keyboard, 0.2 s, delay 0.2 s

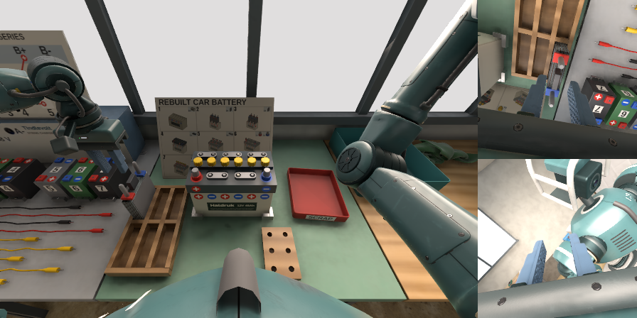R 247 -20 156, -50 -4 -86, -76 50 42, 34. L -301 326 315, 0 100 0, -100 0 0, 31. Base. Head 0 43. Camera 561, 0 69 73, 100 0 0

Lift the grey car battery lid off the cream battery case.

R> a40 f19 w20 e3 l4
